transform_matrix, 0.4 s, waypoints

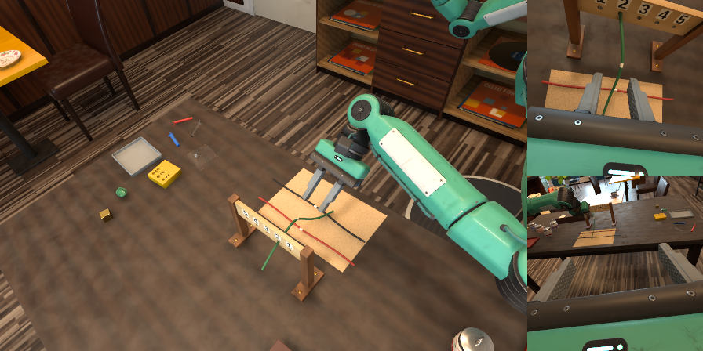R 593 -35 1090, -7 98 -18, 100 7 0, 110. L 365 629 909, 17 67 -72, 99 -13 12, 34. Camera 127 997 1511, 47 -45 -76, -78 -62 -11
right matrix: -0.015 0.998 -0.069 0.593 0.181 0.070 0.981 -0.035 0.983 0.003 -0.182 1.090; gripper: 0.110
left matrix: 0.012 0.985 0.172 0.365 0.732 -0.125 0.670 0.629 0.681 0.118 -0.722 0.909; gripper: 0.034

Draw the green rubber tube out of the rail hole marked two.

right matrix: -0.017 0.998 -0.068 0.593 0.181 0.070 0.981 -0.035 0.983 0.004 -0.182 1.090
left matrix: -0.016 0.986 0.165 0.367 0.629 -0.118 0.768 0.662 0.777 0.116 -0.618 0.920
